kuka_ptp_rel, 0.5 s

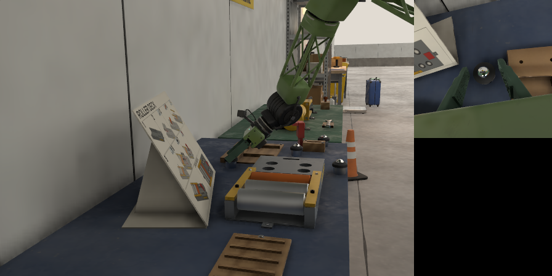R joints 13 56 95 97 36 42, 1043 -89 35, 59 46 -67, 61 -79 0, 60. Torso joints 694. Base. Camera 130 893 384, 70 -68 -21, -70 -71 -3

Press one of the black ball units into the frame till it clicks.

PTP_REL {A1 0.00, A2 0.00, A3 -0.03, A4 -0.04, A5 0.00, A6 0.05}
GRIP(33.8)
